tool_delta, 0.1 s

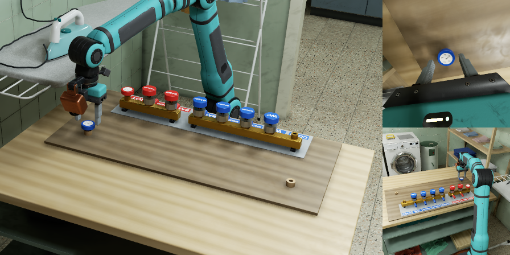R -272 936 1726, 0 100 0, 93 0 -36, 59. Base. Camera 1004, 3 48 88, 100 -6 0

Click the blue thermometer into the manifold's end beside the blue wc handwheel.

R500500517 B500500500
